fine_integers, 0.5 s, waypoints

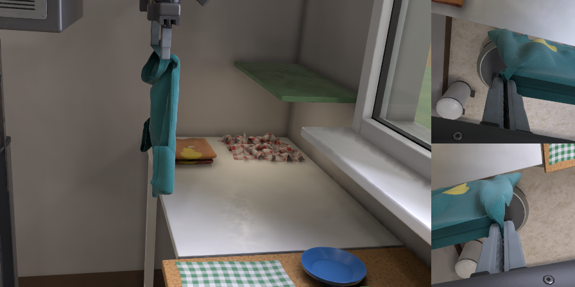R 355 -78 1192, 1 0 -100, 10 -99 0, 5. L 332 139 1194, 0 0 -100, 9 -100 0, 3. Base. Camera 316 -1285 1386, 14 94 -32, 99 -12 8
35543,-7774,119241,31354,1588,82,459,33215,13891,119371,-31368,-1493,-33,271,0,0,0

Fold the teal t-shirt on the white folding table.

34532,-7946,111717,31345,1587,74,251,32196,13826,111916,-31356,-1501,-28,326,-1,0,0
